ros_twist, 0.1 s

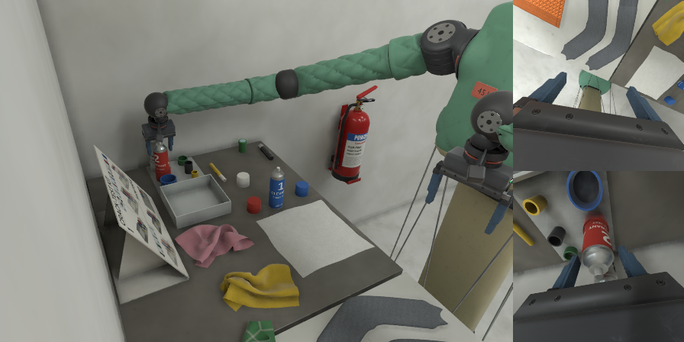R 859 -774 138, -2 -26 -97, 100 -5 -1, 70. L 519 167 384, 0 0 -100, 18 -98 0, 110. Base. Camera 1175 442 838, -44 -71 -55, -86 51 3

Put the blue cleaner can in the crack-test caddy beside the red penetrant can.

right_twist: {linear: {x: -0.021, y: 0.024, z: 0.208}, angular: {x: 0.00, y: 0.00, z: 0.00}}
right_gripper: {position: 0.070}
left_twist: {linear: {x: -0.004, y: 0.001, z: 0.002}, angular: {x: 0.00, y: 0.00, z: 0.00}}
left_gripper: {position: 0.110}
cmd_vel: {linear: {x: 0.000, y: 0.000}, angular: {z: 0.00}}
